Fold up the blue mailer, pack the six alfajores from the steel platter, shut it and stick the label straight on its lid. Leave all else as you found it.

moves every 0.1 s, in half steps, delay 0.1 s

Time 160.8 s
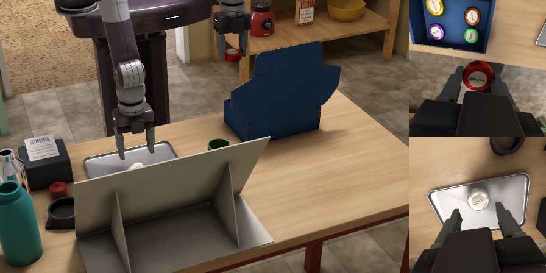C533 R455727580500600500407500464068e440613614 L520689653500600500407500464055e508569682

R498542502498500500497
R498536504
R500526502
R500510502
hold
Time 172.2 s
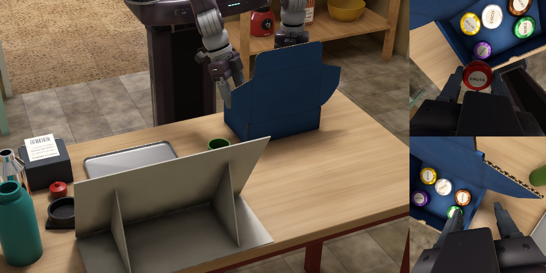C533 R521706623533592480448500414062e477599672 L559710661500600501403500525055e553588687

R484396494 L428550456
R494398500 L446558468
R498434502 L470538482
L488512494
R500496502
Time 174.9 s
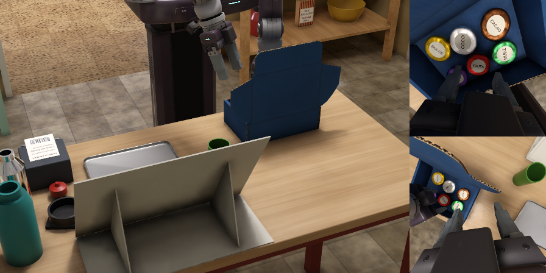C533 R519686622532593481448501415062e472587677 L547722653500600500403500525062e545597679

R536526566500502500497 L506402504486468498497
R522526558506504502500 L508398504482460498500
R494520528514506504497 L508398504480458500497
R462504482520510504500 L508398502482458500500
R438488444522510502497 L508398500482458498497
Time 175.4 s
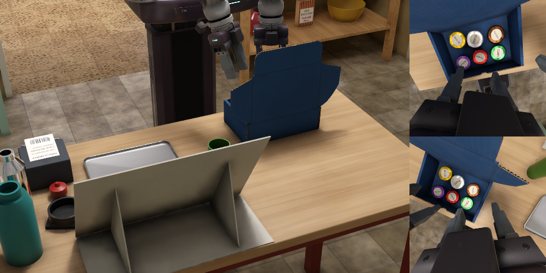C533 R522692632529595486445505417053e475588677 L549695654503599485400502493053e544575698

R428482426522510504500 L508398498482460498500
R434484422518510504497 L512400494482462498497
R464492414512508504500 L520408476488472500500
R496502414508506504497 L526420452492482500497
R506506444e516508444 L534442430e502496500
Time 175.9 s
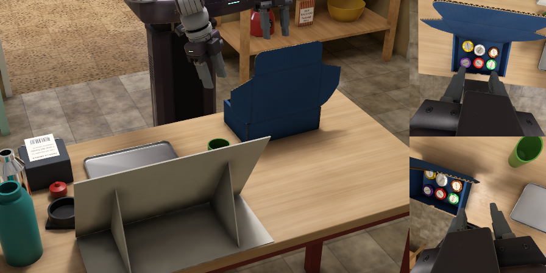C533 R508689611527596500438518424044e473593660 L553669650511595472407500463044e543564714

R504502480500500500497 L538464416500496500497
R500498500498500500500 L540484414
R500496502498500500497 L536496420498500498497
L524502448
R500498502500500500497 L508500482498500500497
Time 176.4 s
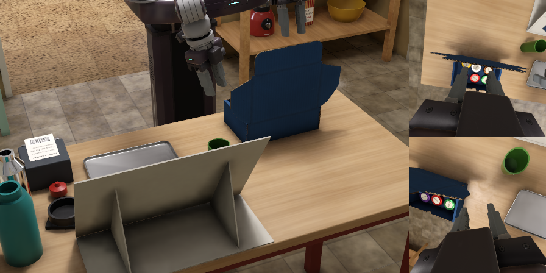C533 R508690606526596501437518424038e474592657 L562664628512595473408500460038e546570701

hold
R498498504498500500497 L500498504498500498497
hold
R500498502500500500497 L500498500500500500497
L500498500
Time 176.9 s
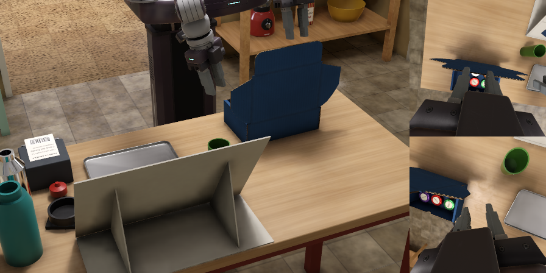C533 R508690606526596500437517424029e473591657 L563664627513595472408500460029e547571701

R500498502500500500497 L500498502500500500497
R500498502
R500498502500500500497 L498498504500500500497
hold
R500498502500500500497 L498498504500500500497
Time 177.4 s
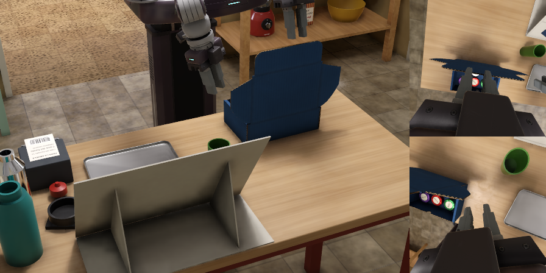C533 R508690606526596501437518424023e474591657 L563664627513595472408500460023e547570701

hold
R500498502500500500497 L500498502500500500497
hold
R498498502500500500497 L500498502498500500497
hold
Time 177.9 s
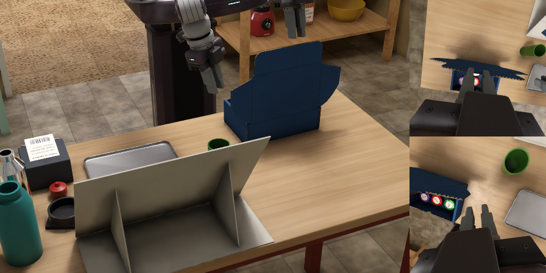C533 R508690606526596501437518424014e474591657 L563664627513595472408500460014e546570702

R500498502500500500497 L500498504500500500497
hold
R500500502500500500497 L500498502500500500497
hold
R500498502498500500495 L500498502500500500495
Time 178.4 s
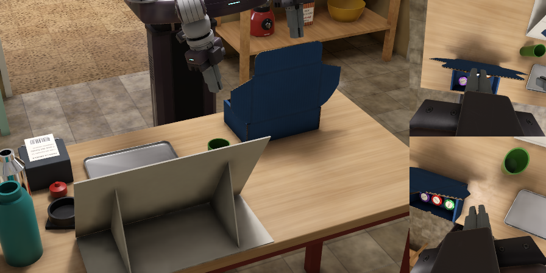C533 R508690606526597501437518424005e474592656 L563664627513595472408500460005e546570702

L500510502
R500498504500500500500 L500526504
L500530506
L498524510
L494514520500498500500
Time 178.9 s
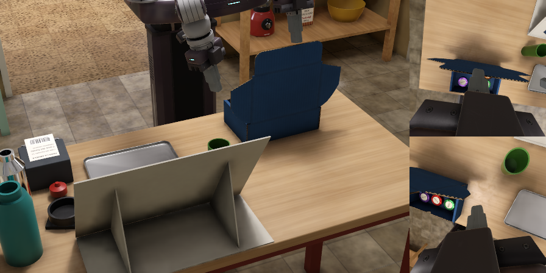C533 R508690606526597501437517424000e474591657 L563669628512595472408500460000e547572700

L488510530
L486510536
R500498500 L484512536
L486514534
L486518534
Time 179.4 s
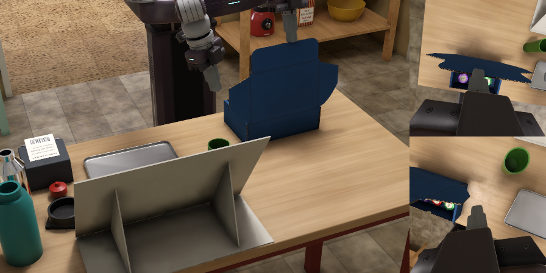C533 R508690606526597501437518424000e474592656 L559669635513595471409500459000e545569705

L486520534
L486524534
L486528532
L488532530
L488536526
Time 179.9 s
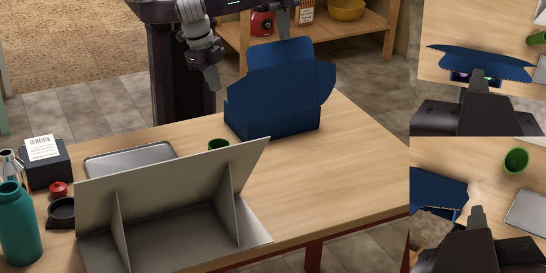C533 R508690607526596501437517424000e474592656 L556672644513595471409500459000e543568710

L490540522
L492538518
L492534518
L492534516
Re500502500 L494536512e500514480
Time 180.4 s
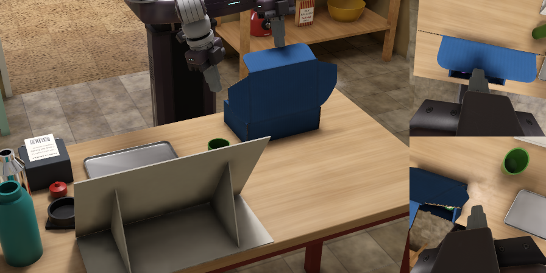C533 R508690606526597501437518424000e474592657 L553681649513595472409500459000e543572708

L498536506
L500536502
L502536500
L502534496
L504530492
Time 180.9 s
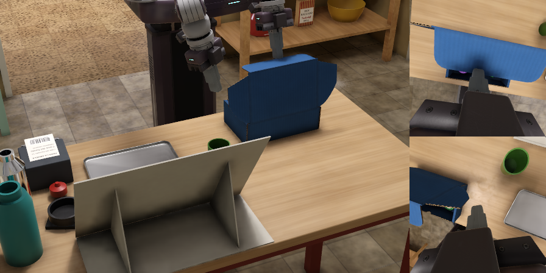C533 R508690606526596501437517424000e473592657 L553691649513595472409500459000e543578703

L508528486
L502510496
L494480516
L486448532
L482424540
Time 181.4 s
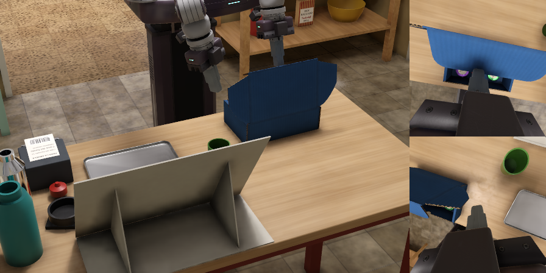C533 R508690606526597501437518424000e473592657 L553691649513595472409500459000e543576705

L512434540
L560464532
L594484524
L604490522502502500500
L596494516502506500500
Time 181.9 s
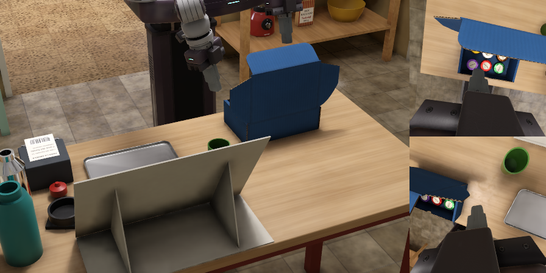C533 R508690606526596501437518424000e474592657 L565680658512595472409499460000e550566710

L580500506502510502500
L568502498502514504500
R516508496 L570510488502522508500
R548526480 L576522476506534512500
R554532476 L582532464508542516500
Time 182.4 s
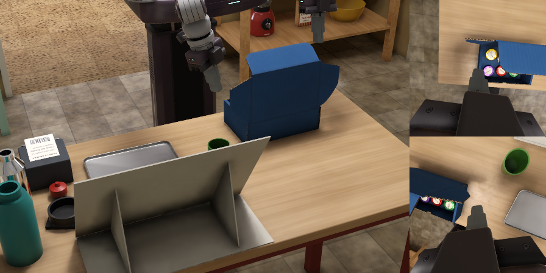C533 R511691605526596501437518424000e476595654 L586682657502596473404494474000e565572706

R530518486 L584536456506544518500
L564542452504536514500
R498496504 L532554448502522506500
L508548456500510502500
L498524476498504500500
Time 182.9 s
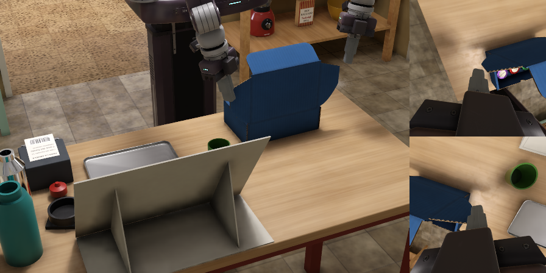C533 R517695602526597501437517424000e479598653 L602694644482597482402482504000e581591693

L498504494
hold
R498498502
hold
L498498500
